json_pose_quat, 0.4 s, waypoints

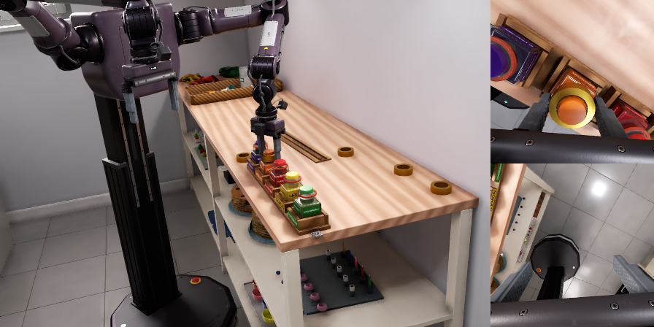R 464 -217 360, 0 0 -100, 0 -100 0, 110. L 421 215 96, 0 0 -100, 100 -3 0, 58. Base. Camera 1423 -831 639, -68 63 -36, 71 70 -10
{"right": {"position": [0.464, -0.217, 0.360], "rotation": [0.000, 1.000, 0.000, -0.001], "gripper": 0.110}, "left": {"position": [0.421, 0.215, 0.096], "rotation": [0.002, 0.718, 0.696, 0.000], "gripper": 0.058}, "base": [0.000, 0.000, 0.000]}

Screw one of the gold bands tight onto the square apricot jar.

{"left": {"position": [0.420, 0.214, 0.095], "rotation": [-0.002, 0.909, 0.416, -0.001], "gripper": 0.048}}
